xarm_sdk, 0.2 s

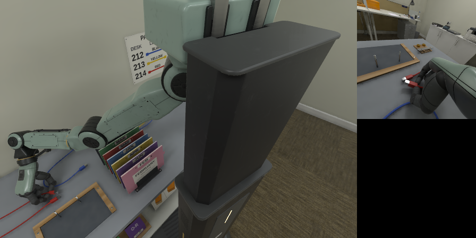R 320 537 807, -19 -27 -94, -76 65 -3, 0, tips 22 42 128, 25 67 130, 8 55 75, -14 52 66. Base. Camera -260 237 1552, 63 -39 -67, -53 -85 0
arm.set_servo_cartesian([320.1, 537.2, 806.5, -178.0, -19.2, -131.1])
arm.set_gripper_position(2)
arm.move_thumb(22.3, 41.6, 127.7)
arm.move_index(25.4, 67.2, 129.9)
arm.move_middle(8.4, 54.8, 75.1)
arm.move_ring(-13.5, 52.4, 66.3)
base.move(0.0, 0.0, 0.0)

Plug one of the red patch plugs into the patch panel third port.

arm.set_servo_cartesian([320.1, 537.4, 824.3, -178.0, -19.2, -131.1])
arm.set_gripper_position(0)
arm.move_thumb(23.2, 49.8, 123.9)
arm.move_index(26.7, 58.9, 125.1)
arm.move_middle(8.4, 54.8, 75.2)
arm.move_ring(-13.5, 52.5, 66.4)
